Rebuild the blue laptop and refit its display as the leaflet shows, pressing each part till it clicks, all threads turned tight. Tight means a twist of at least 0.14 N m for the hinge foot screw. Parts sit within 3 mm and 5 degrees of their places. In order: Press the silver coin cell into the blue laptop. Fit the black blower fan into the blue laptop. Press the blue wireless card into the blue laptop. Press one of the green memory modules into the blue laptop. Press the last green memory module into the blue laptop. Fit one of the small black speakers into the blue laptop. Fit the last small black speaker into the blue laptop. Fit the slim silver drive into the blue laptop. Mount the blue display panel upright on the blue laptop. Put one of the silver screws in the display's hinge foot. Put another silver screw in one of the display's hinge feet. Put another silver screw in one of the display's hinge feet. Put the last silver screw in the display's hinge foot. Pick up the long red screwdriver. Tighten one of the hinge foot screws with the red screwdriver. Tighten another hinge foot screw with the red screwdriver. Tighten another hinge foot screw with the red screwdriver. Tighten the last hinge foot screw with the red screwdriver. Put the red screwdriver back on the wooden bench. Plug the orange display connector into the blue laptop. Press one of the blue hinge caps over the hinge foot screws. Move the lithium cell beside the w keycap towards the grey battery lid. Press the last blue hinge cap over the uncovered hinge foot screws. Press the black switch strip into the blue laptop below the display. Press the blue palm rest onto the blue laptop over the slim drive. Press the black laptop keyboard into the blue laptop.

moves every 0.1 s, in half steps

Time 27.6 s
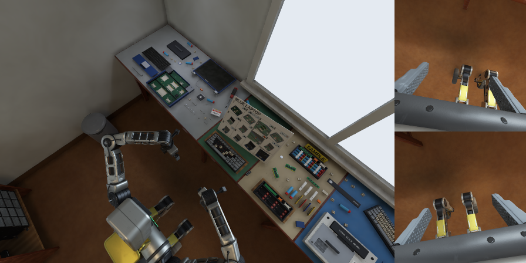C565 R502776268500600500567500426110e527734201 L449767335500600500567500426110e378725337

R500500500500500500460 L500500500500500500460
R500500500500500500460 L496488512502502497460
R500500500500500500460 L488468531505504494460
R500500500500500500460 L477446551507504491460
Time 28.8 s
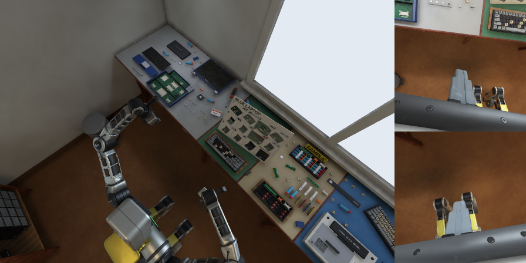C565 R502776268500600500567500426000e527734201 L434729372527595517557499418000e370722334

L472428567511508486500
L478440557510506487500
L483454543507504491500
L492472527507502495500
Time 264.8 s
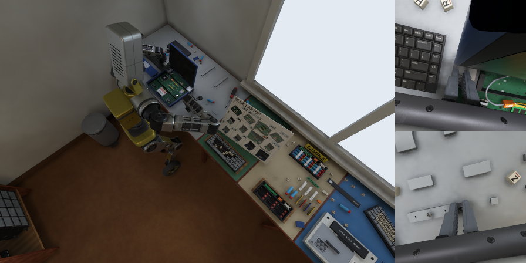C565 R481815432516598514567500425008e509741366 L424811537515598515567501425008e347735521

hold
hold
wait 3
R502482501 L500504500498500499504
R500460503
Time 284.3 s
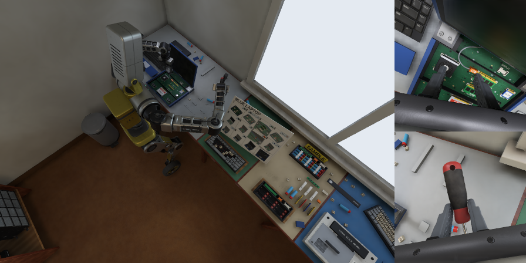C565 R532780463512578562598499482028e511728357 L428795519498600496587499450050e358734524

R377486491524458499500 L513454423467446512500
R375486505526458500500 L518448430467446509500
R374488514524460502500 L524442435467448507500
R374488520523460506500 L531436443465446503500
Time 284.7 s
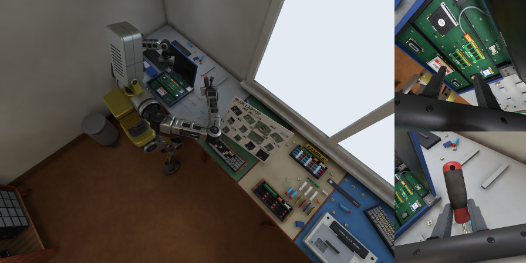C565 R502777462488563577599499516028e509732349 L432783501497595468600500492050e361734524

R376486524522460507500e499522514 L534430448464446500500
R376488524522460507500e498528524 L537428453465446495500
R377488522522462507500e496536530 L538428456468448492500
R384488520521464509500e494542533 L535434459469452491500
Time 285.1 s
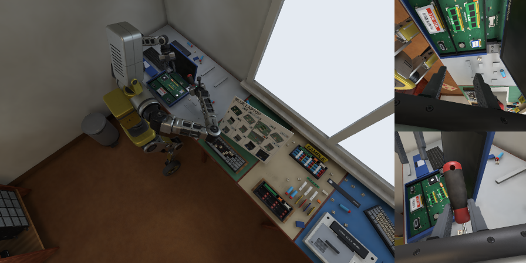C565 R475775467462549579590500543028e509738353 L439768490517584448595500531050e359733524

R397488517518468509500e491544534 L533440465473458489500
R420492513514474508500e490538528 L528450471480464489500
R445494508509482507500 L523460477485470490500
R472496503505490504500 L517470485488480493500
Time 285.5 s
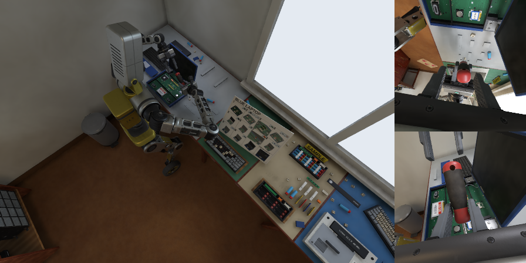C565 R458773470445538574580499560028e507746360 L446757484538573443583500556050e354731524

L510480490491486495500
L507490495495492496500
L502496497
hold
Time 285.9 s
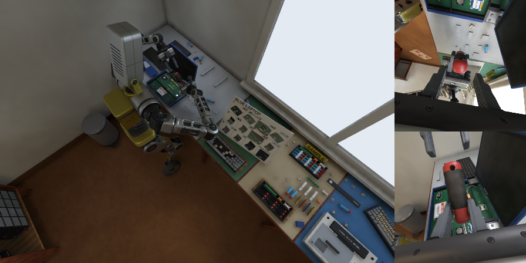C565 R456773470443537574579499561028e507747360 L447754483544569443579501561050e353731524

hold
R500500500 L506516489
L512532479501500498500
L516536474
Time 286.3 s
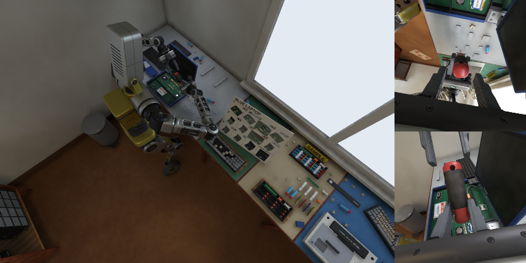C565 R457773470443537574579499561028e507747360 L449758480544569443579500561050e354732524

L516532477
L517530478e519508502
L519530477
L519526477
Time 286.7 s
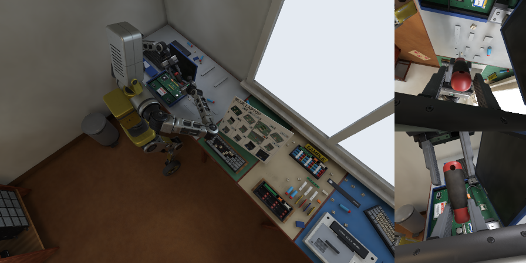C565 R456773470443537574579499561028e507747360 L453765475544569443579500561050e358735524

L515526478
L510516487
hold
L500500500
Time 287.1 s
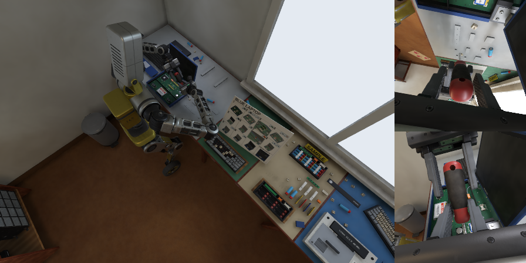C565 R456773470443537574579499561028e507747360 L455768473544569443579500561050e361737524

L500500500501500498460
L500500500501500498460
L500500500500500500460
hold
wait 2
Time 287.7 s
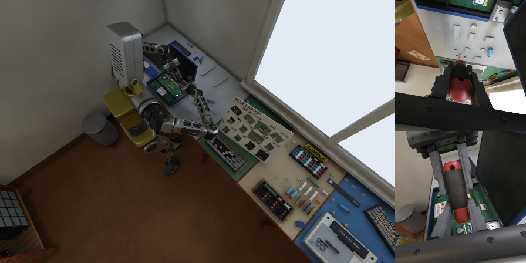C565 R456773470443537573579499561028e507747360 L455768473545569444579499561032e361737524

R502500501500500500520
hold
R500500500
L500498500
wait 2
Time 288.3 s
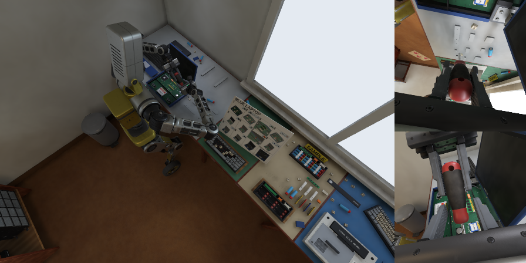C565 R456773470443537573579499561048e507747360 L454767472545569444579499561032e361737524

hold
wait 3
R509494489 L496500512503498502500
R525484469 L487498533509492507500
R537476450 L477494561517484514500
